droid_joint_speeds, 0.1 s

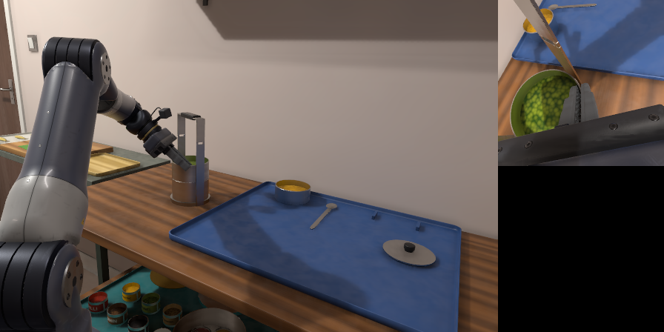R joints -36 46 59 -48 87 108, 585 183 125, 35 -67 -66, -89 -45 -1, 4. Torso joints 376. Base. Camera -133 -445 401, 83 49 -28, 52 -85 5

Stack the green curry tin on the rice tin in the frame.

[0.01, 0.02, -0.02, 0.01, 0.02, -0.04, 1.00, 0.000, 0.000, 0.000, 0.00]
